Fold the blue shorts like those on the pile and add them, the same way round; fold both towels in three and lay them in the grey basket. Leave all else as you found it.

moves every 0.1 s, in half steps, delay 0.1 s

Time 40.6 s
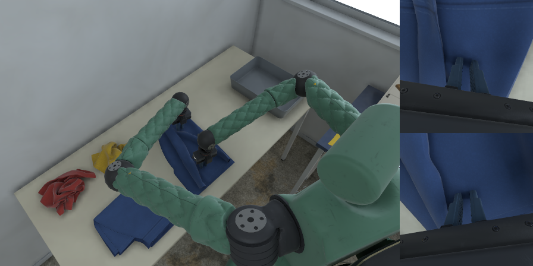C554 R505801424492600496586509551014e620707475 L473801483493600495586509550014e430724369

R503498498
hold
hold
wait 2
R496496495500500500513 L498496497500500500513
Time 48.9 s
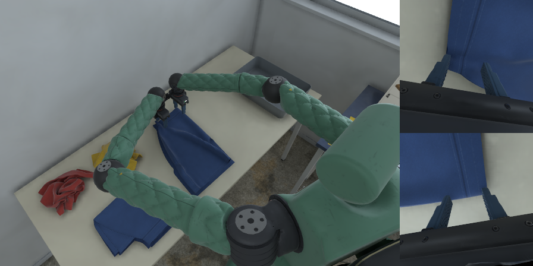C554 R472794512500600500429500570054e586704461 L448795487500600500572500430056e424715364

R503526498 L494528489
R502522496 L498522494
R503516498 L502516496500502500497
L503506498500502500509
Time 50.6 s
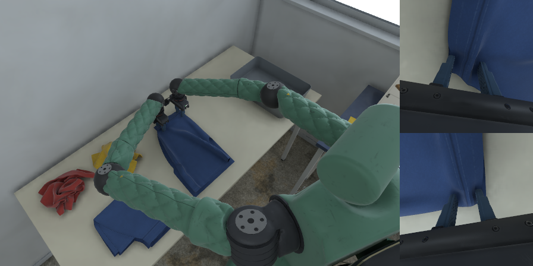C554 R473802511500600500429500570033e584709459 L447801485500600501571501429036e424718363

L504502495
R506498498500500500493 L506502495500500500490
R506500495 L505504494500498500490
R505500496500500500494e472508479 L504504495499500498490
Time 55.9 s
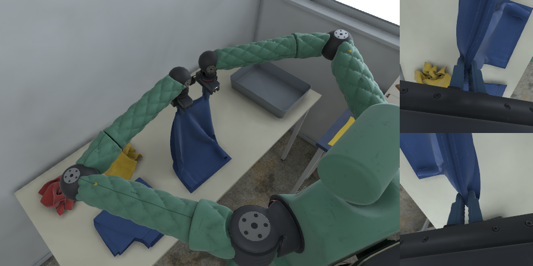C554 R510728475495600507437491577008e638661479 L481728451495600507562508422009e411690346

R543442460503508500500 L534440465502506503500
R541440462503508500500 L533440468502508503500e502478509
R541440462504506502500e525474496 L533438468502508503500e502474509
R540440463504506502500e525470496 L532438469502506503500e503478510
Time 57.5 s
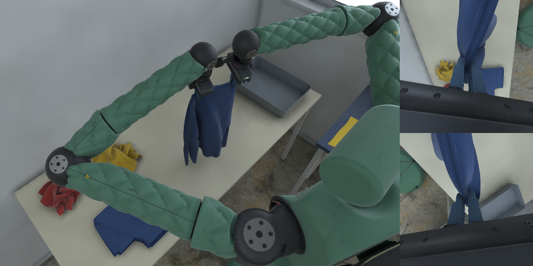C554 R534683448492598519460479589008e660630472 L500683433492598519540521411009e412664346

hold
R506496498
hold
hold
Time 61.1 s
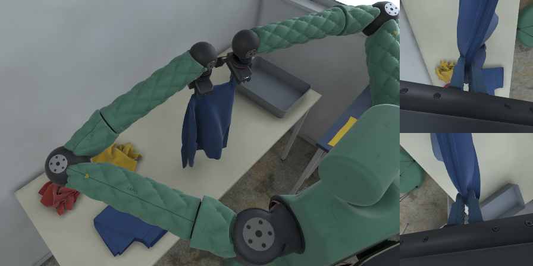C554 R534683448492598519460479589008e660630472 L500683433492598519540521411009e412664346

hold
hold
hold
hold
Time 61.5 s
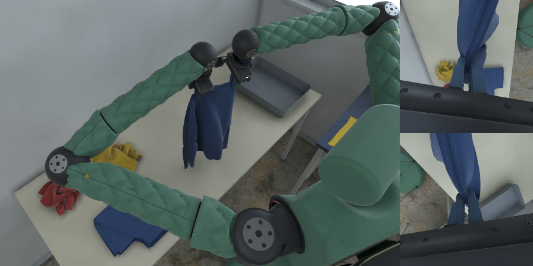C554 R534683448492598519460479589008e660630472 L500683433492598519540521411009e412664346

hold
B495504507
B485511521
L497494490501500502500 B474518536
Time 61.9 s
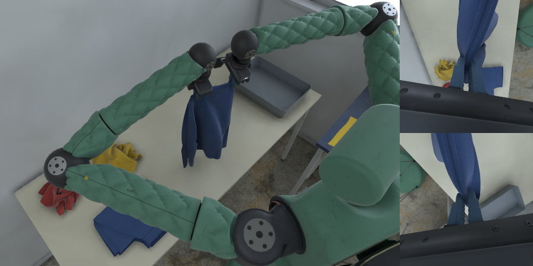C554 R532683446491598518459480589008e658630471 L498684431492598518542520411009e411664343

B464525550
B455529562
L494492485 B450530568
B448532570
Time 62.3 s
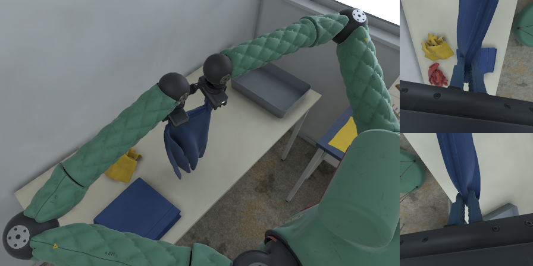C554 R505683412489598517445479581008e630629460 L475684391489598517555521419009e404664298

B451533565
B456530560
B464525550
B474519538
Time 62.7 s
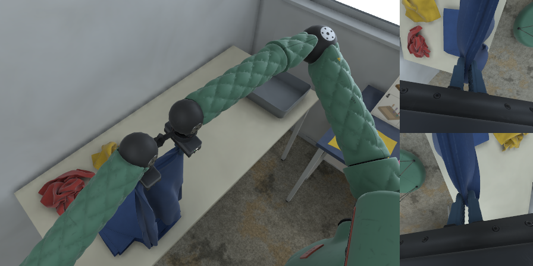C554 R485682368485598515431479569008e597630438 L459683342485598515569521431009e406664237

B485512522
hold
hold
hold
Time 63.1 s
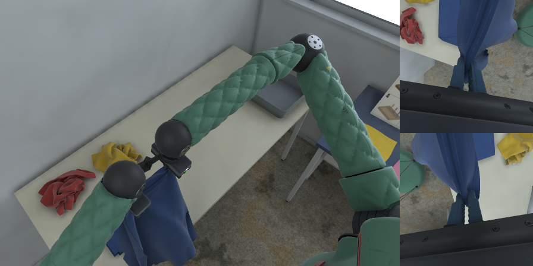C554 R479683355485598514427479565008e585631429 L455683328485598514573521435009e409664215

hold
hold
hold
hold
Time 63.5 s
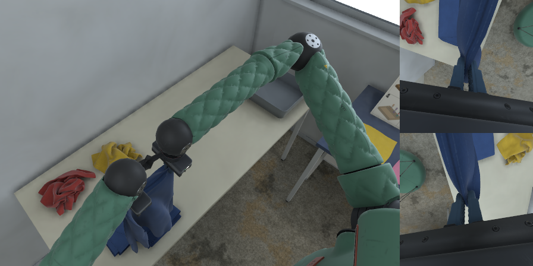C554 R479683355485598514427479565008e584630428 L455683328484598514573521435009e409664213

hold
hold
hold
R504496499 L504496499
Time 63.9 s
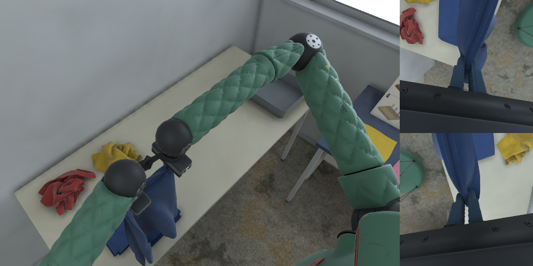C554 R479683356485598514427479566008e585630429 L455683328485598514573521435009e409664213

hold
hold
hold
hold
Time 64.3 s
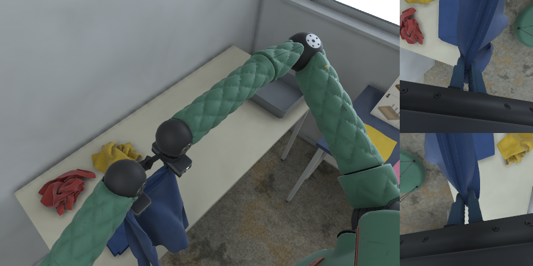C554 R479683355485598514427479565008e584630428 L455683328484598514573521435009e409664213

hold
R504498502
hold
L503496498
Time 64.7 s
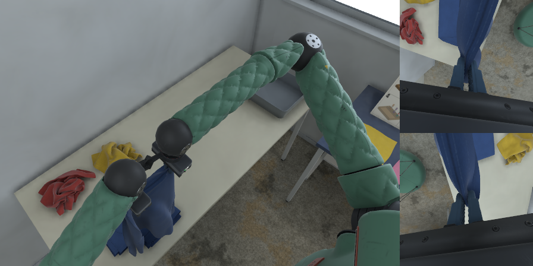C554 R479683356485598514427479566008e585630428 L455683328484598514573521435009e409664213

hold
hold
hold
hold
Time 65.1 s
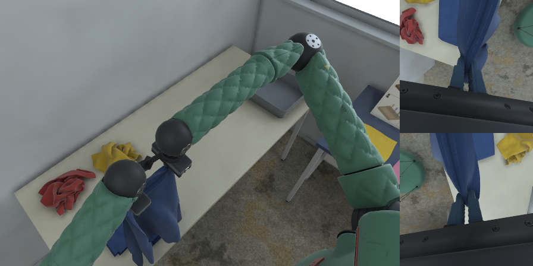C554 R479683355485598514427479565008e584630428 L455683328484598514573521435009e409664213

hold
hold
hold
hold
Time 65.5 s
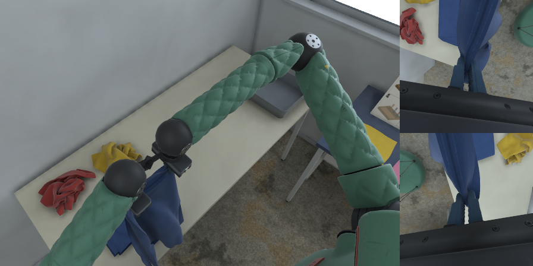C554 R479683356485598514427479566008e585630428 L455683328484598514573521435009e409664213

hold
hold
hold
hold
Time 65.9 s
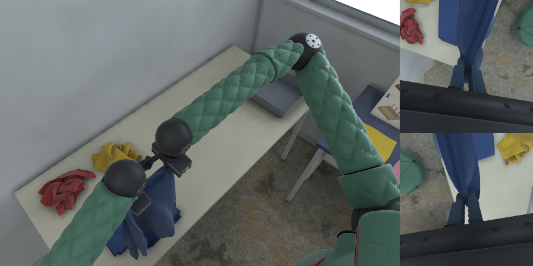C554 R479683355485598514427479566008e585630428 L455683328484598514573521435009e409664213

hold
hold
hold
hold
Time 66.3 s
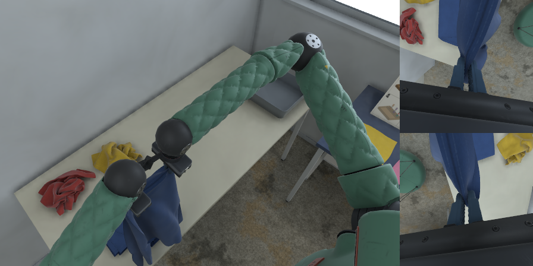C554 R479683355485598514427479566008e585630428 L455683328484598514573521435009e409664213

hold
hold
hold
hold
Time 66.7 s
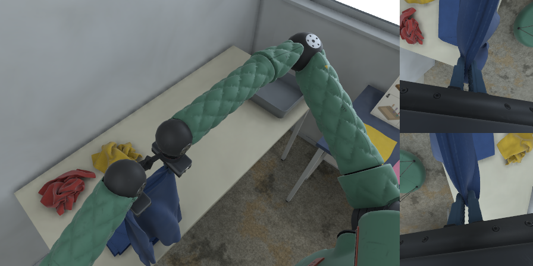C554 R479683355485598514427479566008e585630428 L455683328484598514573521435009e409664213

hold
hold
hold
hold
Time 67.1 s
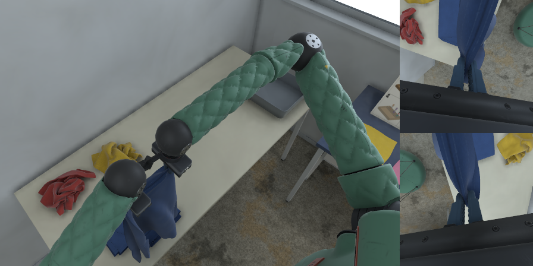C554 R479683355485598514427479566008e585630428 L455683328484598514573521435009e409664213

hold
hold
hold
hold
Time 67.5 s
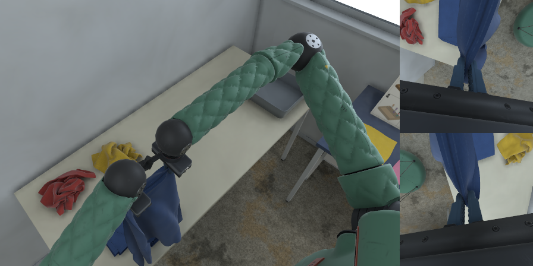C554 R479683355485598514427479566008e585630428 L455683328484598514573521435009e409664213

hold
hold
hold
hold
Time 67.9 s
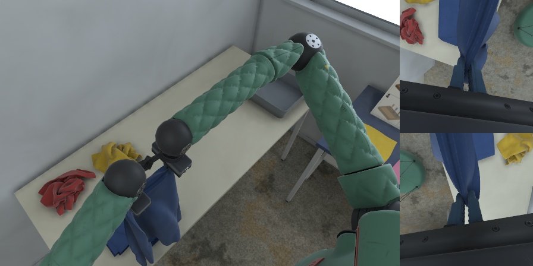C554 R479683355485598514427479566008e585630428 L455683328484598514573521435009e409664213

hold
hold
hold
hold
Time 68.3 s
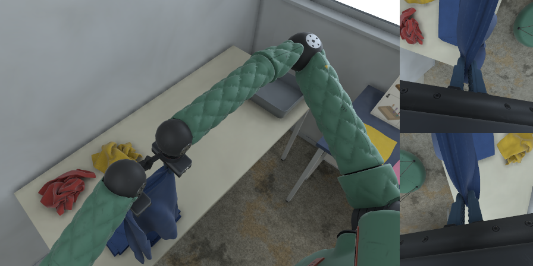C554 R479683355485598514427479566008e585630428 L455683328484598514573521435009e409664213

hold
hold
hold
hold
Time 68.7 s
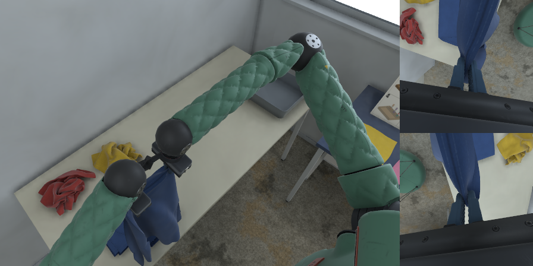C554 R479683355485598514427479566008e585630428 L455683328484598514573521435009e409664213

hold
hold
hold
hold
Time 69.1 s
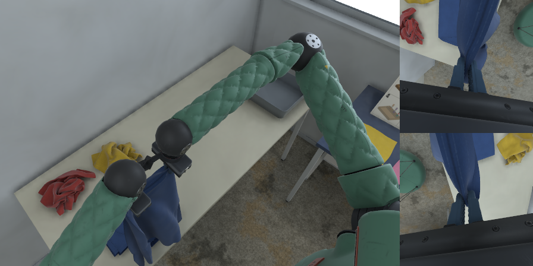C554 R479683355485598514427479566008e585630428 L455683328484598514573521435009e409664213

hold
hold
hold
hold
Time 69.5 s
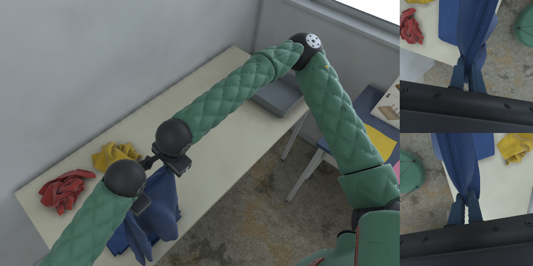C554 R479683355485598514427479566008e585630428 L455683328484598514573521435009e409664213

hold
hold
hold
hold
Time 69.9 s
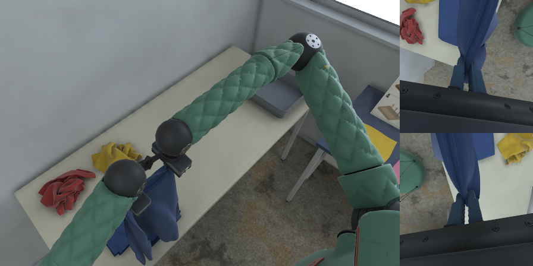C554 R479683355485598514427479566008e585630428 L455683328484598514573521435009e409664213

hold
hold
hold
hold
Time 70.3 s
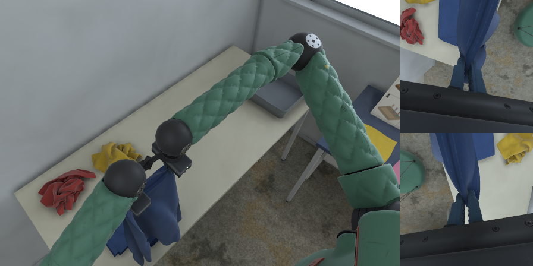C554 R479683355485598514427479566008e585630428 L455683328484598514573521435009e409664213

hold
hold
hold
hold
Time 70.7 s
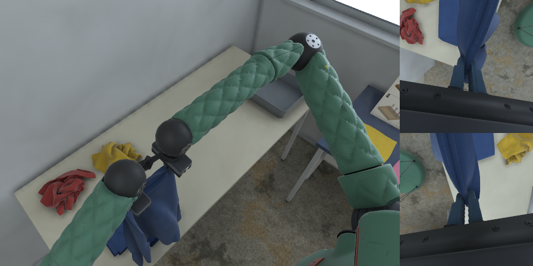C554 R479683355485598514427479566008e585630428 L455683328484598514573521435009e409664213

hold
hold
hold
hold
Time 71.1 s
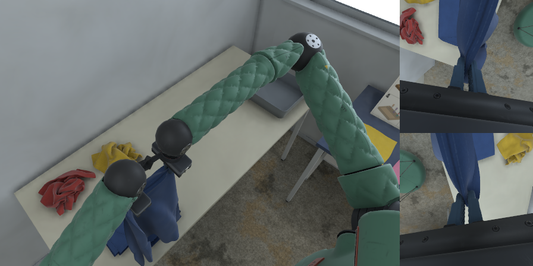C554 R479683355485598514427479566008e585630428 L455683328484598514573521435009e409664213

hold
hold
hold
hold
